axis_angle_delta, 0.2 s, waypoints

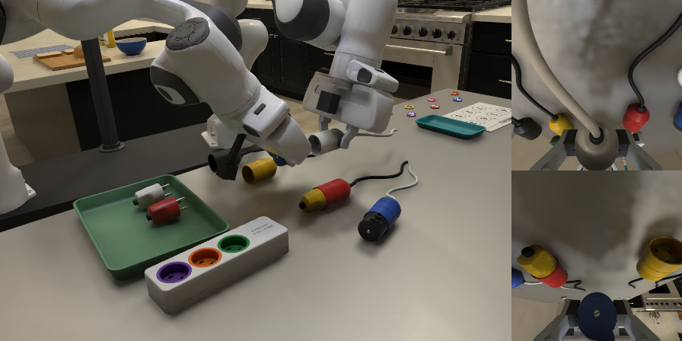R 706 124 83, -3 56 -83, -100 -5 0, 36. L 701 249 84, 1 -38 -93, 100 4 0, 40. Camera 1352 -289 400, -80 44 -41, 51 86 -6

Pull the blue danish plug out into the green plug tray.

right position: 0.1 -0.9 0.0; rotation: 0.15 -0.75 -0.65 0.1; gripper: 2.6
left position: 0.0 0.0 -0.2; rotation: -0.09 0.98 0.16 0.1; gripper: 3.1
